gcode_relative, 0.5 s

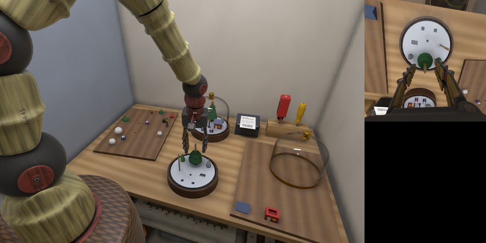R 462 -241 132, 7 1 -100, -11 99 0, 56. Base. Camera -164 -379 668, 81 24 -54, 27 -96 -3

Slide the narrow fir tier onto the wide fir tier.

G91 G1 X43.8 Y74.1 Z54.1 A-0.1 B0.5 C0.0 S52.8
